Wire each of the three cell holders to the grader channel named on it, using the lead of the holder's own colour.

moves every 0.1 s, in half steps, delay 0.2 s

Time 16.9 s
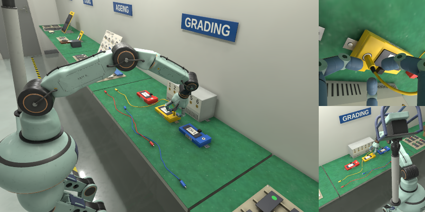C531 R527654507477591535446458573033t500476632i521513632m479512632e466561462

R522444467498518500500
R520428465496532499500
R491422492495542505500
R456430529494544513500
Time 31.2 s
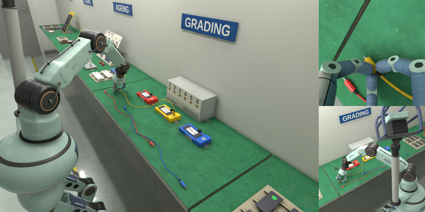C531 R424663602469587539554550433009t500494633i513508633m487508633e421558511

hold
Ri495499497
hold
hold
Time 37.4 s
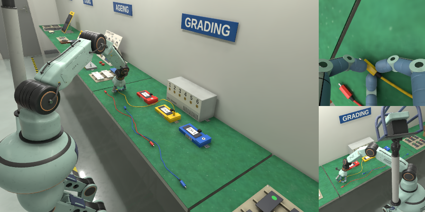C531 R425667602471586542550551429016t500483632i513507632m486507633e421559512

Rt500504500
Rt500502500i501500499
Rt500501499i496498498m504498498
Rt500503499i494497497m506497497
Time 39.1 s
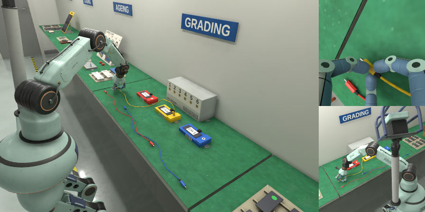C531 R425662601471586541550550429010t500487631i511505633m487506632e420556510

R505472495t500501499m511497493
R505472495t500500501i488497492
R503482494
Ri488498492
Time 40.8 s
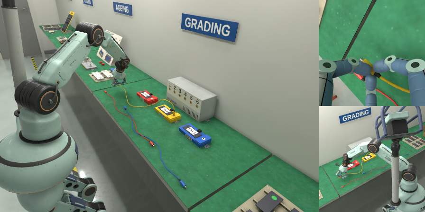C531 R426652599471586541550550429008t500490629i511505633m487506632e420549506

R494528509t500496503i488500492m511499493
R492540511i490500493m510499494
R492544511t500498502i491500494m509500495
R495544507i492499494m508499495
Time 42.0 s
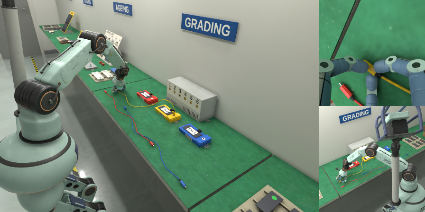C531 R425667602471586542549550429012t500485631i511506633m487507632e421559512

Rt500498500i502501500m498501500
Rt500495500i504502500m496502500
Rt500493501i507505500m495503500
R500502500t500493501i507505500m495504500
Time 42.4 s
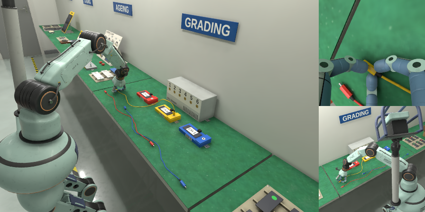C531 R425667602471586542549550429014t500484631i512506633m486508633e421559512

Rt500498501i507505500m495504501
Ri505505501
R500504500m496503502
R500506500t500501500i503504502
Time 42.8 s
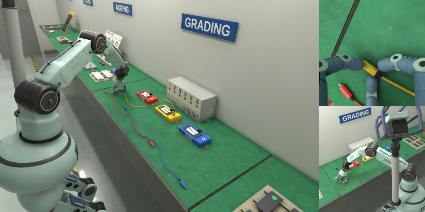C531 R425667602472587541549550429025t500478632i518509631m483510631e421559512

hold
Rm497503503
Ri503504503
Ri503505503m496504503
hold
R500508498500494500500t500505500i498500502m502500502
R499508496500484500500i497499501m503499501
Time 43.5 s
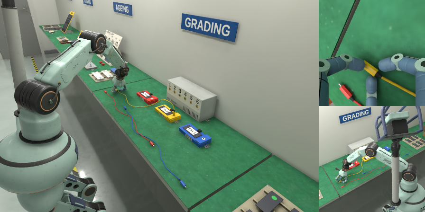C531 R425667602472587541549550429025t500479632i518510631m482510631e421559512

R499510496500482502500
Rt500504500i496499500m505499500
Ri496499501
R500510498498500500500i496499501m504498501
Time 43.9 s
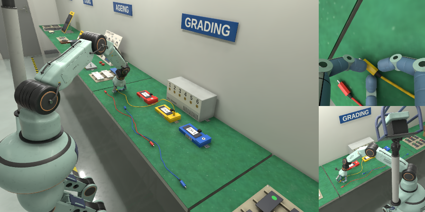C531 R425667601468586539555550433020t500482632i516509632m484508632e421561512

Ri496498500m500500501
Ri496498500m499501500
Ri499500500
Rt500501499i498499498m503498498
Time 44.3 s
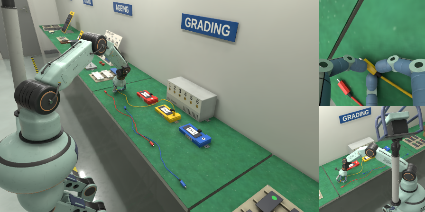C531 R425667601468586539556550434015t500483632i513507633m487507633e422561512

Rt500503498i496497496m507497496
Rm506497497
Rt500503499
hold
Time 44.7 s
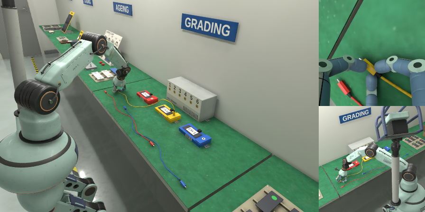C531 R425667601468586539556550434014t500482632i512506632m487507632e422561512

R500502500
R500496500
R500486500
R500478500
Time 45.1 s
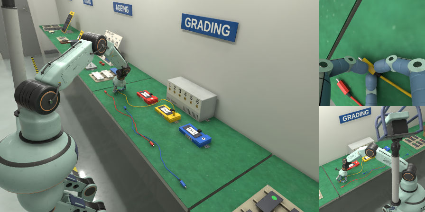C531 R425667601468587538556550434012t500485630i512505632m488506632e422561512

R500480498i495499498
hold
hold
hold
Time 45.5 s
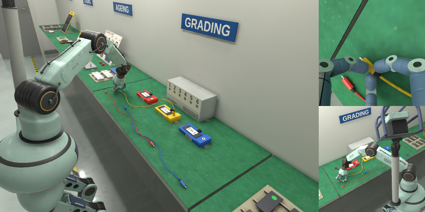C531 R425664601468587538556550434012t500485630i512505632m488506632e421559511

R500492500t500502499i493498496m507498496
R502484498t500504497i490496493m510496494
R503480496
R505478495t500503499
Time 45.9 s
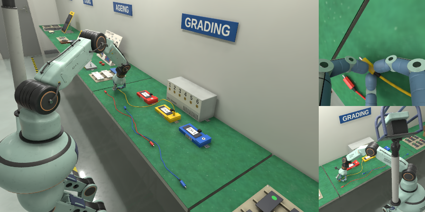C531 R425662601468587538556550434011t500486630i512505632m488506632e421558511

R505474495
R505472495t500501501i489498493
R505482497i491498494
Rt500502498
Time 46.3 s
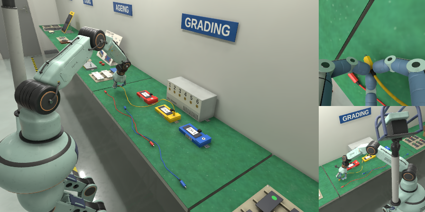C531 R426657600468587538556550434008t500487630i510504631m489505632e421555509

R500500500
Rt500503498i493496495
hold
hold
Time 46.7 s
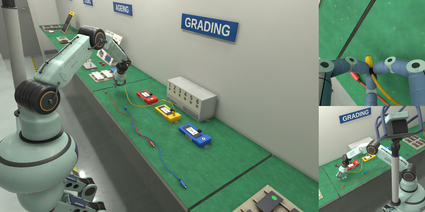C531 R426656599468587538556550434008t500486630i509505631m490505631e421553508

Rm507497495
R502498498
R511492484498504498500
R522482467499508496500i494496495
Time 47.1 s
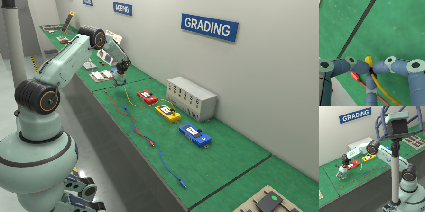C531 R426656599468587538556550434008t500486630i510505631m490505631e421553508

R535470449497514493500
R544464437495518491500t500504497
R549462429498522487500
R549462429499522486500m506496495
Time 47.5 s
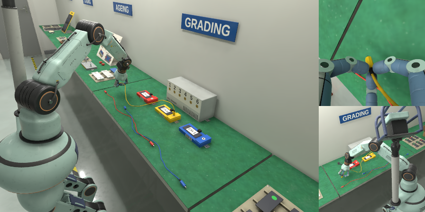C531 R432651591474588539552547429008t500486630i510505631m490505631e422546504

R547462429499522486500
R549466429500524486500
R549470428501524484500
R552472426501524482500
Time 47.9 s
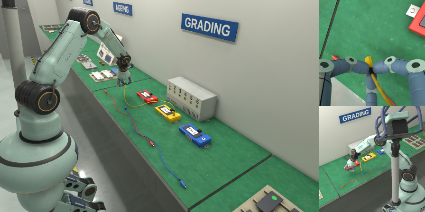C531 R443643576490590542543542420008t500486630i510505631m490505631e421532491

R549478428503526482500
R549482428505526483500i495495496
R552484424505526483500
R552486424505526483500
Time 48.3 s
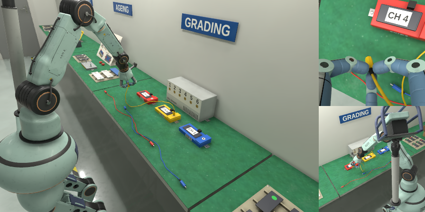C531 R455637560510589545532540414008t500486630i510505631m490505631e419522480

R552490424507526483500
R552494426507524483500
R552498422507524483500
R555500420509524483500
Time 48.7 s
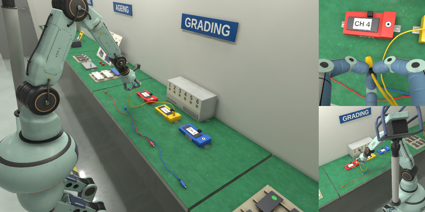C531 R467634544530584546520541411008t500486630i510504631m490505631e417516470

R555500420511524484500
R555500420511526484500
R554502422511526484500
R556502425511526486500
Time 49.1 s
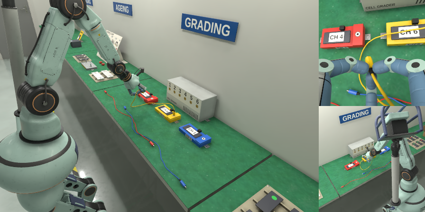C531 R479633527547576545510546412008t500486630i510504631m490505631e418513464

R558502423513526486500t500505496m505496496
R558504427513524486500
R559504429513522486500
R563504432515522484500
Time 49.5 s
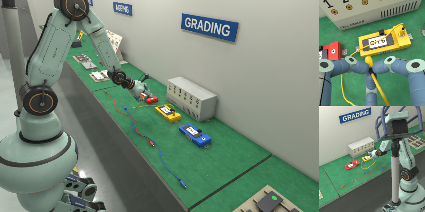C531 R491633510563566541499554416008t500486630i510504631m490505631e422514461

R568504435515522484500
R572506440515520484500i496495497
R576506450517516483500
R582508464517514483500
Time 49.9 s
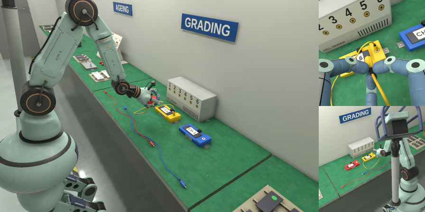C531 R506634496576554537492564423008t500486630i510504631m490505631e430518460

R586510487517510483500
R588514507518504481500
R585518525518500479500
R584522533520498479500
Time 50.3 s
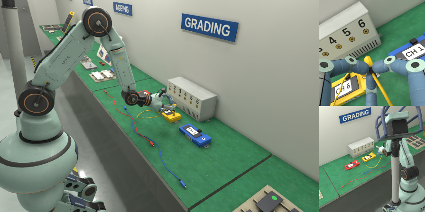C531 R525635490584539537495574433008t500486629i510504632m490505631e443527459

R575528538517496483500
R561534533513496486500
R542534526508498491500t500506496m504495496
R525530519503498494500
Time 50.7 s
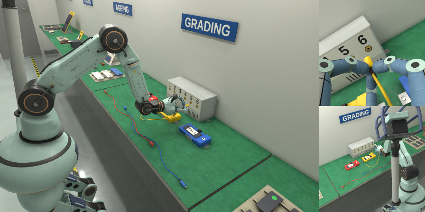C531 R542640497588522542506582444008t500486629i510504632m490505631e456543462

R512516512
hold
hold
hold
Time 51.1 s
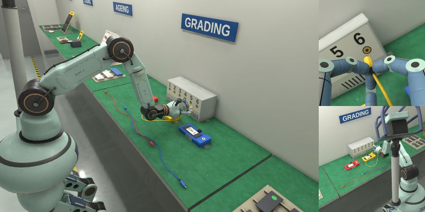C531 R547645500588518543510583446008t500487629i511504632m490504631e462553464

R502502500
R507502505499504504500
R513502508497510508500
R516500511495512507500
R517500509495510507500
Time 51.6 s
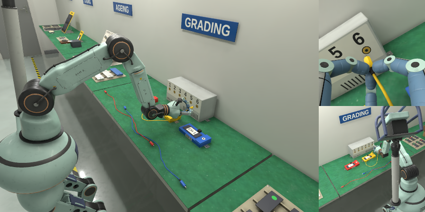C531 R548645501589520542507583445008t500487629i511504632m490504631e461553464

R515500509497506506500
R511500508
R509502506t500505497i495496495
R509500506
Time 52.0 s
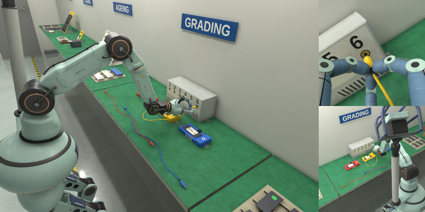C531 R551645503590525536500582443008t500487629i511504632m490504631e460552467

R509500504498498502500
R509498506497494504500
R511498506
R513498508
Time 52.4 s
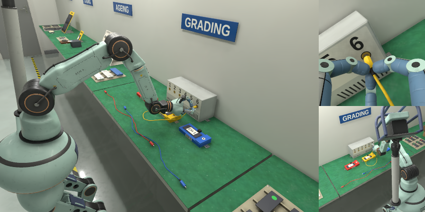C531 R553646504589526536500581442008t500487628i511504631m489504632e460553467

R511500508
hold
hold
R513498508t500503499i494494496m506496496
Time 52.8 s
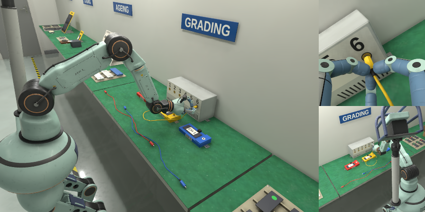C531 R554646504589527537500581441008t500488628i511505631m489505631e460553467

R515498509t500506498i490491493m511493492
R516500511t500507496i487491490m514491489
R518500511
R517500509t500507496i485492488
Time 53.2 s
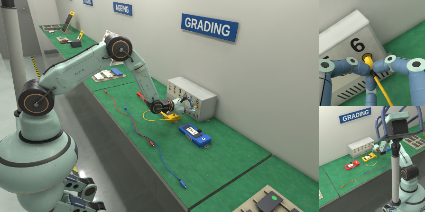C531 R554646505589527537500581441008t500488628i512503631m489505630e460553467

R518500511t500506498i483494488m516492489
R520500512
hold
hold
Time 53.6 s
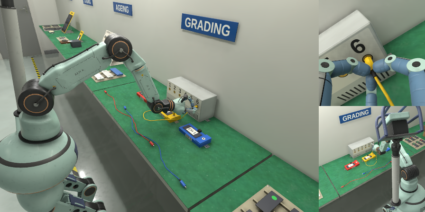C531 R555646505589527537500581441008t500489627i512504631m489506630e460553467

R520502512
R524502514
R526500515
R526500515
R526502515
hold
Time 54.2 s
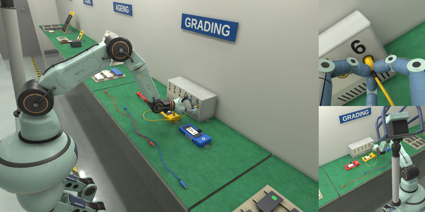C531 R555645505589527537500581441008t500489626i512505631m489507629e460554467

hold
hold
hold
R506502503
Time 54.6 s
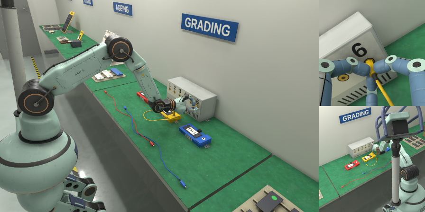C531 R556645506589527537500581442008t500488627i512505630m489506629e461554467

R496502499
R496500499
R498500500
Rt500508495
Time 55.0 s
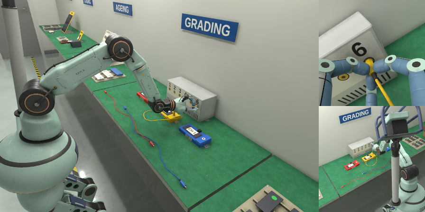C531 R556645506589527537500581442008t500488629i512504631m489505631e460553467

hold
Rt500506496i487495491m512494491
Rt500502499i495498498m505498498
Rt500499500i501500500m499500500
Rt500497500i503502500m497502500
Rt500494500i504503499m496503499
Rt500491502i508507500m491506501
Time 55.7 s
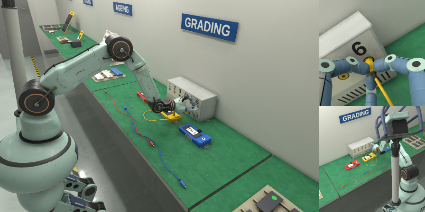C531 R556645506589527538500581442010t500487630i513504632m488505631e460553467

Ri507507500m493505501
Rt500495502i504505501
Rm498502501
hold
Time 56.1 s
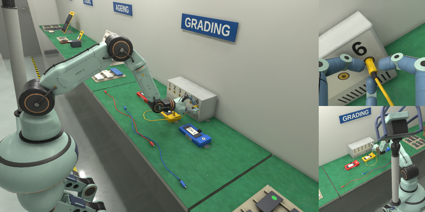C531 R556645506589527538500581442028t500479631i520510632m481511632e460553467

R498498500t500499501
R482490497
R467474494498498500500
R453450492480490497500
R445434488459482493500
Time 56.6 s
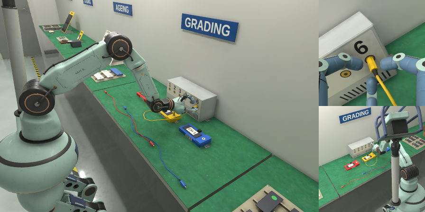C531 R553644505589527538500581441031t500476633i520511632m480512633e460552467

R448434474443476490500
R455450455435474488500
R468472441429472489500
R477492433426472491500
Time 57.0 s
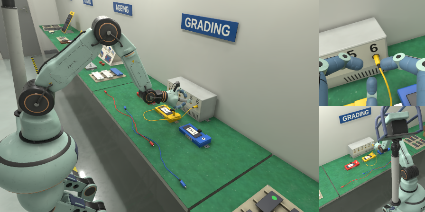C531 R542631501585534539514558420031t500476633i520511632m480512633e450536463

R484504430428472491500
R487508435430470492500
R489508437430468492500
R490510439432466494500
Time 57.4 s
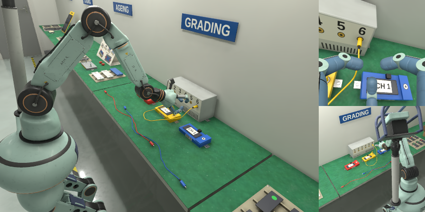C531 R537630486581548535535508407031t500476633i520511632m480512633e444527455

R492510442434464494500
R492508444434462496500
R489508445436462497500
R491508446438460497500
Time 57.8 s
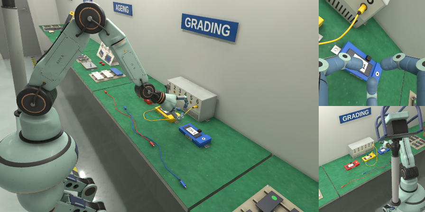C531 R535632473575560528557461427031t500476633i520511632m480512633e441523450

R491508446437458499500
R491508448437456501500
R491508448438456503500
R491508448440454504500
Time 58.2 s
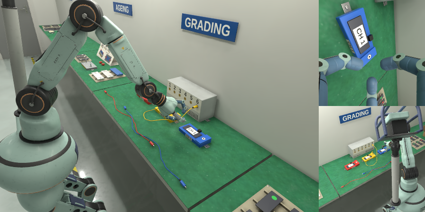C531 R533635461569569519572436473031t500476633i520511632m480512633e439521446

R493508450442454506500
R493508450442452506500
R491508448442450508500
R491508446443450510500
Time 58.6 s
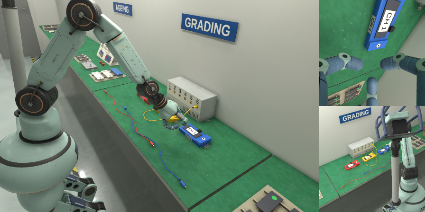C531 R531637450562578509573438528031t500476633i520511632m480512633e439520444

R491508446445450513500
R491510446447450515500
R491508446448452517500
R491508446448450519500
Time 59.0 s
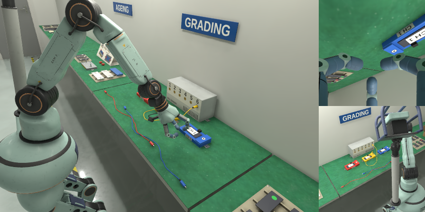C531 R528639437555583497556466575031t500476633i520511632m480512633e439520442

R492508442449448523500
R491510437449448525500
R489512435450448528500
R490512433452448530500
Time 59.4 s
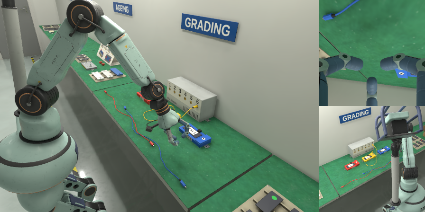C531 R526641425546587483525506597031t500476633i520511632m480512633e441521440

R490518429454450532500
R491526425455452535500
R497540435463458534500
R502552454472466532500
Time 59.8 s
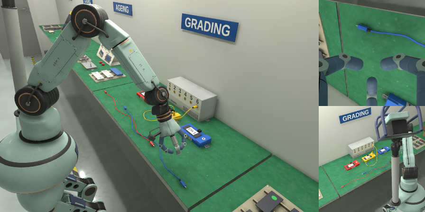C531 R523645409535588467482541589031t500476633i520511632m480512633e445524437

R505550472482478521500
R507540485490490508500
R503520494498496502500
R502506498
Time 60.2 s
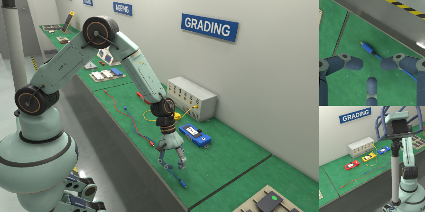C531 R524655399526587458455550574031t500476633i520511632m480512633e453532435

hold
hold
R505508493500504500500
R509516483500506500500
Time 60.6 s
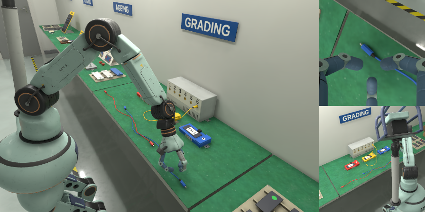C531 R524657399527587458454550574031t500476633i520511632m480512633e455534434

R512524478500506500500
R516526476500506500500
R514528480500506500500
R509528485
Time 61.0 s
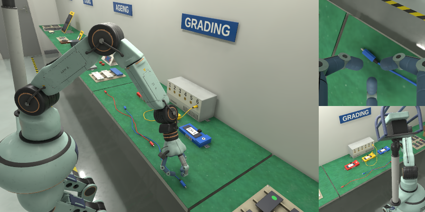C531 R526660395525587457457550575031t500476633i520511632m480512633e458538433

R506526489498502500500
R503522492
R503516496
R500512498
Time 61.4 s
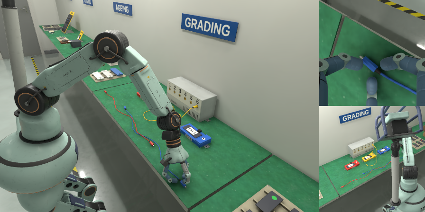C531 R528666392523587456459550576031t500476633i520511632m480512633e462543431

hold
R500508498500500500500i500502501
Rm500502502
Ri500503502
Rt500505500i496501502m503500502
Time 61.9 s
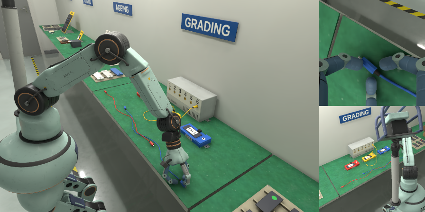C531 R528667392524587456459550576030t500476633i520510631m480510631e462544431

R500508498500502500500i496500501
Rt500505500m504499501
R503510496t500504500i495499501m504499501
Rm504499501
Rt500503500i496499501m504499501
